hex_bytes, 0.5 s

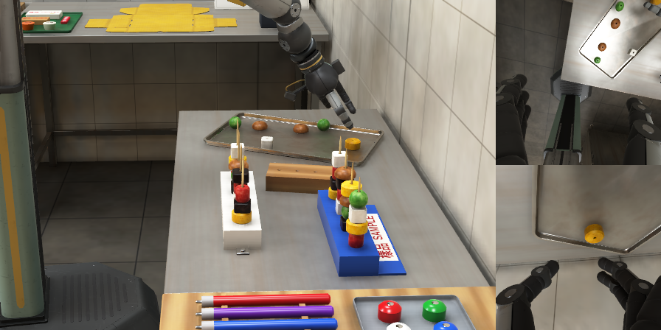R 234 620 1867, 54 84 4, -5 -1 100, 52, tips 0 -35 145, 23 103 128, 0 34 147, -23 33 147. L -41 313 2144, 0 100 0, 19 0 -98, 126, tips 0 76 145, 23 -74 147, 0 -74 147, -23 -74 147. Base. Camera 717, 0 37 93, 100 0 0

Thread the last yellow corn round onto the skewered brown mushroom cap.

7BA9729988117F47F99518008008008008008008008008008008008008008007FF800800800000800800800800800800800800800800800800800800800
